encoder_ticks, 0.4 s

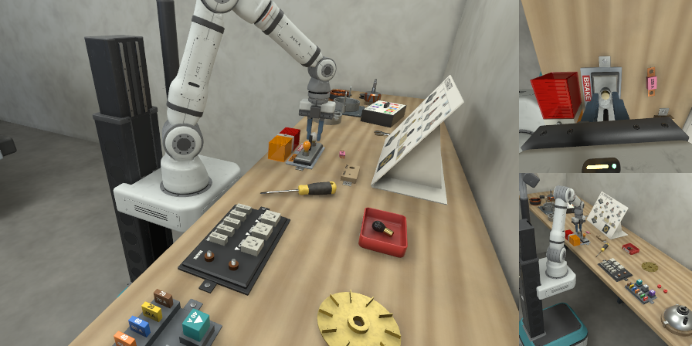R joints -41 12 115 0 53 -54, 394 285 57, 1 0 -100, 100 8 1, 23. Torso joints 368. Base. Camera 609 -700 423, -34 82 -46, 91 40 3
1587,2183,3356,2047,2650,1432,23,368,0,0,2048

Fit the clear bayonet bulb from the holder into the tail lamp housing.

1587,2177,3354,2048,2657,1430,19,368,0,0,2048
